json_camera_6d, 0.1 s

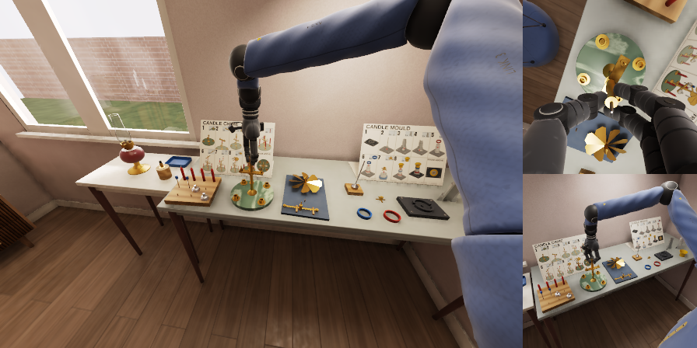R -39 -63 738, 1 82 57, -23 -55 80, 0, tips 0 -14 176, 15 14 178, -15 2 174. Base. Head -7 34. Camera 1373, 0 -82 -57
{"arm": {"position": [-0.039, -0.063, 0.738], "rotation": [-0.973, 0.136, -0.187, -0.231, -0.552, 0.801], "gripper": 0.000, "thumb": [0.000, -0.014, 0.176], "index": [0.015, 0.014, 0.178], "middle": [-0.015, 0.002, 0.174]}, "base": [0.000, 0.000, 0.000], "head": [-0.125, 0.600]}

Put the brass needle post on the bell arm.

{"arm": {"position": [-0.039, -0.064, 0.739], "rotation": [-0.907, 0.242, -0.344, -0.421, -0.513, 0.748], "gripper": 0.006, "thumb": [0.000, -0.018, 0.176], "index": [0.015, 0.017, 0.178], "middle": [-0.015, 0.007, 0.175]}, "base": [0.000, 0.000, 0.000], "head": [-0.124, 0.600]}
